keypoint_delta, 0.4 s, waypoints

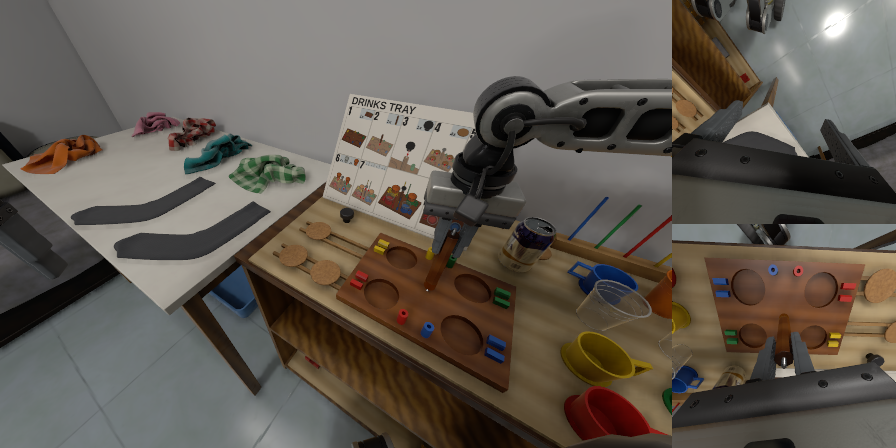R 183 289 272, 0 100 0, -96 0 30, 21. L -359 199 148, 0 100 0, -98 0 -22, 110. Base. Head -13 41. Camera 443, 0 66 75, 100 0 0

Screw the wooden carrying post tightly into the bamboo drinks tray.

R500504500480500506520500494 L501500500 B500500500
